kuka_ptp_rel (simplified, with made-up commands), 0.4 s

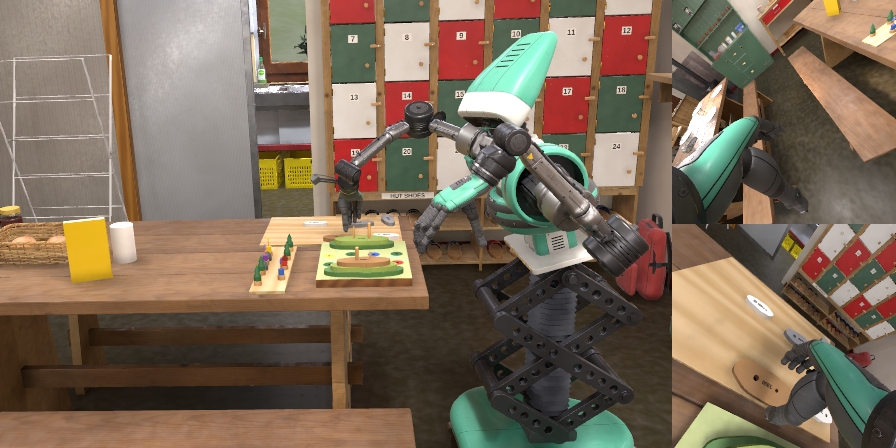R joints 130 47 -130 99 81 -96 141, 532 -335 66, -1 1 -100, -8 -100 -1, 68, tips 15 6 125, 21 88 126, 4 88 125, -12 88 122, -27 88 110. L joints -26 71 85 105 88 -98 -4, 374 544 285, -1 0 -100, -100 0 1, 96, tips 15 12 123, 21 -106 124, 4 -106 125, -13 -107 122, -28 -104 102. Torso joints 152. Base. Camera 626 1753 693, -3 -96 -29, -100 4 -3

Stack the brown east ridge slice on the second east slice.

R: PTP_REL {A1 -2.10, A2 -0.10, A3 1.21, A4 -0.91, A5 -0.78, A6 -0.27, A7 0.45}
R: GRIP(67.7)
L: PTP_REL {A1 -0.17, A2 -0.08, A3 -0.30, A4 0.06, A5 -0.08, A6 0.30, A7 -0.01}
SET_torso({t1 1.4})
